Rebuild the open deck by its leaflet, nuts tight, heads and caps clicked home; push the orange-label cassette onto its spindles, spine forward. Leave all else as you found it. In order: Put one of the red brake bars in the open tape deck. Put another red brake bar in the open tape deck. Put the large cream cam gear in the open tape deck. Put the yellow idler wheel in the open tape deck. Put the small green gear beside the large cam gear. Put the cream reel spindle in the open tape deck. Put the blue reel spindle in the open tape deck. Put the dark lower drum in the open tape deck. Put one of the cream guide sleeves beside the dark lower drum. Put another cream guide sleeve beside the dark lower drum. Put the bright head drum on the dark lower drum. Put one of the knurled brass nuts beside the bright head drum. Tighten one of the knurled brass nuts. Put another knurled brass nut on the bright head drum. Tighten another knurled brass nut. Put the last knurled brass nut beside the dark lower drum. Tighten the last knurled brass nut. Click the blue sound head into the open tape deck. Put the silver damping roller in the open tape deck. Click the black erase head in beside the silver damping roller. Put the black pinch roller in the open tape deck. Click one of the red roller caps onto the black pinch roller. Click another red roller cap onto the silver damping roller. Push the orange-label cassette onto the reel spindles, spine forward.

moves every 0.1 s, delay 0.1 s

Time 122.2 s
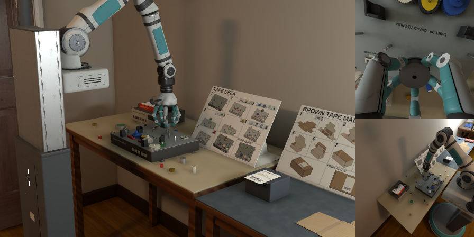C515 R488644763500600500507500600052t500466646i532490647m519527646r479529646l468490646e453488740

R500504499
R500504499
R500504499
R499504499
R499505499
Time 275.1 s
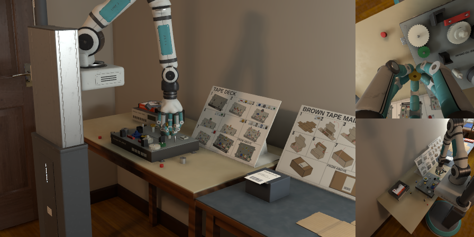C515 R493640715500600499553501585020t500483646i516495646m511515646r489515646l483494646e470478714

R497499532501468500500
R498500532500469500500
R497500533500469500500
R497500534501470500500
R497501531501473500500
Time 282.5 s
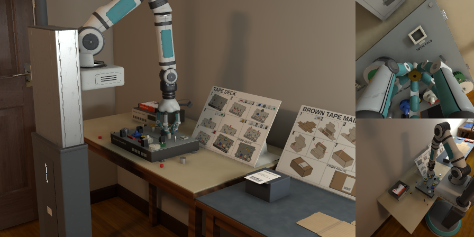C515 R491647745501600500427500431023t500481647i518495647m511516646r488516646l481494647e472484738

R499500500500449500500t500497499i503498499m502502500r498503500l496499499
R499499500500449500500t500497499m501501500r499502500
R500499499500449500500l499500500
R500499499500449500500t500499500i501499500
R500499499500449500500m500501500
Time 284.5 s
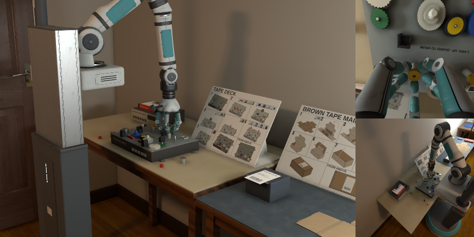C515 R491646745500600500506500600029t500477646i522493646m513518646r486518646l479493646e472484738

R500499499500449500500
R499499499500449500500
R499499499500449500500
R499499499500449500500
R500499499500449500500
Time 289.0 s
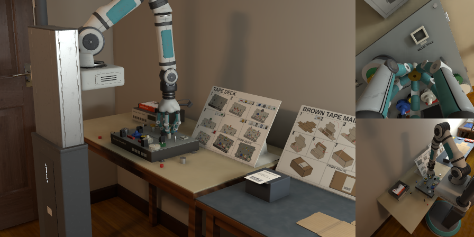C515 R491647745500600500420500439019t500482646i517495646m511514646r491515646l483496646e472484738

hold
hold
R499499500500499500500i489502494m492492494r505489494l511504494
R499499500500498500500t500504498i495501498m496497498r502495498l505502498
R499499500500495500500t500499500i499500500m501500500r499500500l499500500
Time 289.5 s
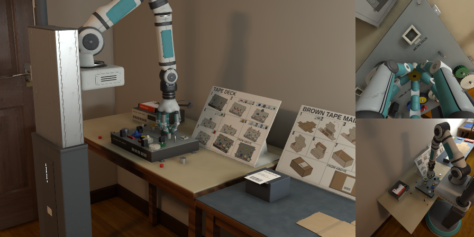C515 R491647745500600500413500450019t500482646i517495646m511514646r491515646l483496646e472484738

R499499500500489500500i501500500
R499499499500472500500t500499500m501500500r500501500
R500500499501456500500i500499499m500501499r500501499l499500499
R500500500501449500500t500498500i501498500m501502500r499502500l498500500
R500499500500446500500
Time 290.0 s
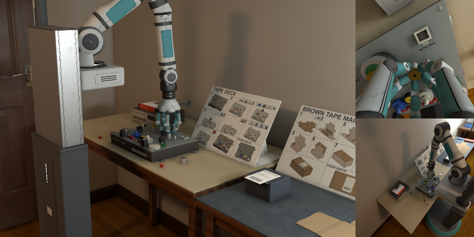C515 R491647744500600500439500421023t500480646i519495646m512515646r490516646l481495646e472484738

R499499499500446500500i501499500m501501500r499501500
R499499499500447500500
R500500499500448500500
R500500500500448500500i501500500r499501500l499499500
R499499499500448500500m501501500
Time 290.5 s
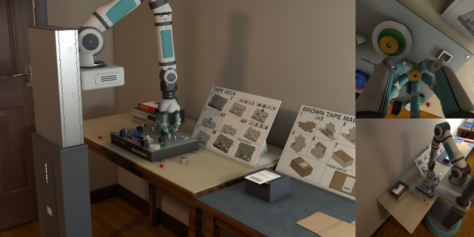C515 R491647745500600500536500407027t500478646i520493646m513517646r488518646l479495646e472484738

R499499499500448500500r498501500l499499500
R500499499500448500500t500499500i501500500l499499500
R500499499500447500500
R500499499500447500500
R499500499500448500500
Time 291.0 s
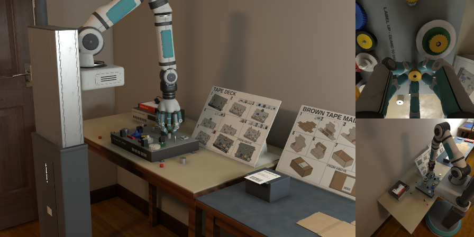C515 R491647745500600500598500480029t500477646i521493646m514518646r487519646l478493646e472484738

R499500500500448500500
R499499500500448500500
R500499499500448500500
R500499499500448500500
R499499499500447500500
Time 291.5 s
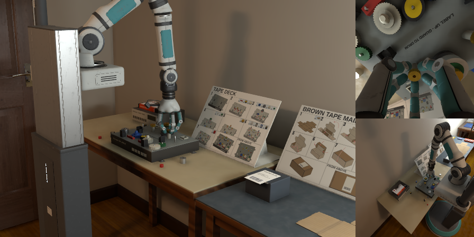C515 R491647745500600500570500571030t500477646i522493646m514518646r486519646l478493646e472484738

R499499499500447500500
R500500499500448500500
R500500499500448500500
R499499499500448500500
R499499500500448500500
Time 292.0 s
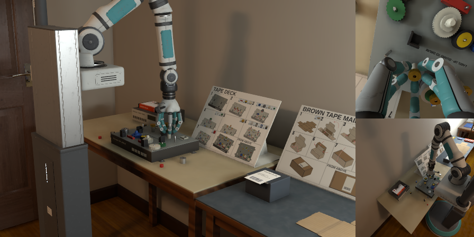C515 R491647744500600500478500597030t500477646i522493646m514518646r486519646l478493646e472484738

R500499500500447500500
R500499499500447500500
R499499499500448500500
R499500499500448500500
R500500499501448500500
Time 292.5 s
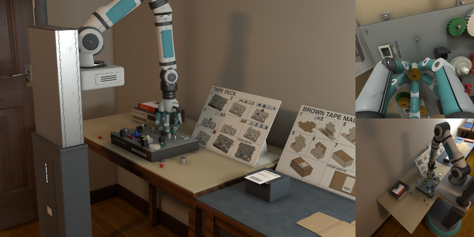C515 R491647745500600500406500533030t500477646i522493646m514518646r486519646l478493646e472484738

R500499499501462500500
R499499499500482499500
hold
R499499500500500500500
hold
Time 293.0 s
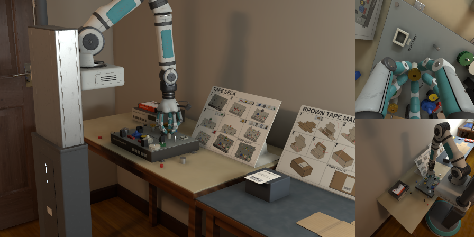C515 R491647745500600500402500479030t500477646i522493646m514518646r486519646l478493646e472484738

hold
R500500499500501500500m500501500r499501500
R500500499500505500500t500503500i497501500m498498500r501498500l503501500
R500499499500512500500t500505500i496501500r502497500l504501500
R499499499500528500500m498497500l504501500
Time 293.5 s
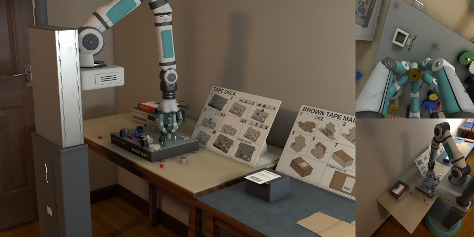C515 R491647745500600500402500483029t500478646i521493646m513518646r486519646l478493646e472484738

R499499499500544500500t500505500i496501500m498497500r502497500l504501500
R499499499500551500500t500499500i496502500m498497501r502497501l504501500
R499499499500552500500t500499499i501500500m497497500l500499500
R499500499500552500500t500502499i499501499m499499499r501500500l502500499
R499500499500552500500t500507498i494503497m496496497r503496497l507501497
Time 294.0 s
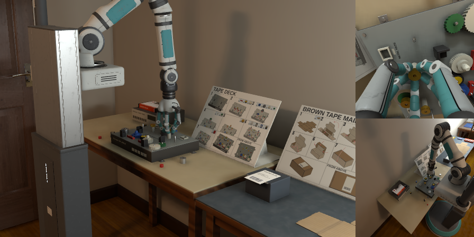C515 R491647745500600500418500557022t500480647i518493647m511515647r489515647l481495647e472484738

R500500499500552499500t500510496i488504494m494492494r506491494l513503494
R500500499500552500500t500512494i485505492m491489492r507488492l516504491
R499499500500552500500l515504492
R499499500500552500500t500510495l514504492
R499499499500552500500i487503493
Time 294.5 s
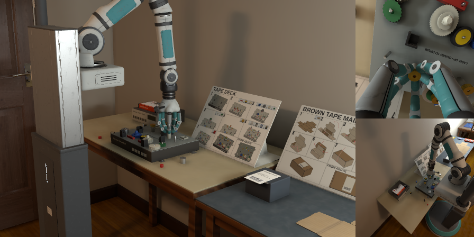C515 R491647745500600500503500600019t500482646i517495646m510514646r490515646l482495646e472484738

R500499499500553500500
R500499499500553500500
R499499499500552499500
R499499499500552499500
R499499499501552500500
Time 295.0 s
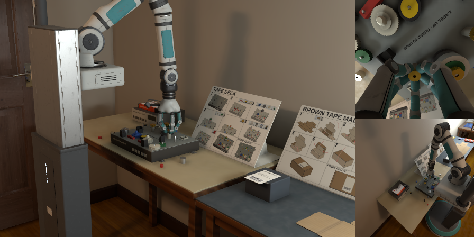C515 R491647745500600499586500551019t500482646i517495646m510514646r490515646l483495646e472484738

R499499499501552500500
R499499499500552500500m492490493r505488493l514505492
R499499499500552500500
R499499499500552500500
R499499499500552500500
